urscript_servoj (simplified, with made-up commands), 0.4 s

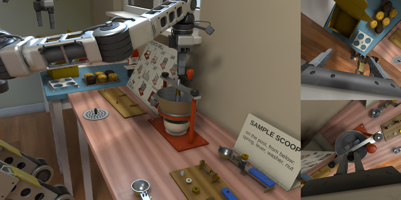R joints 104 48 -87 60 -89 106 -134, 532 -395 234, 0 0 -100, -57 -82 0, 19. L joints -13 119 26 93 119 -99 24, 380 420 299, 0 0 -100, 16 -99 0, 110. Torso joints 295. Base. Camera -92 -1003 494, 58 71 -39, 78 -63 1
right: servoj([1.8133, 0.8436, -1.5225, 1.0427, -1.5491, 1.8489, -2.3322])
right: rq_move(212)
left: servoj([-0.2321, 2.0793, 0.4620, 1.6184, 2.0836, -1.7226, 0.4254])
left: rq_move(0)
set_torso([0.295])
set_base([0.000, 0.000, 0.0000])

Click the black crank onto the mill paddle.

right: servoj([1.8035, 0.8746, -1.5197, 1.0961, -1.5440, 1.8430, -2.3084])
right: rq_move(254)
set_base([0.000, 0.000, -0.0001])
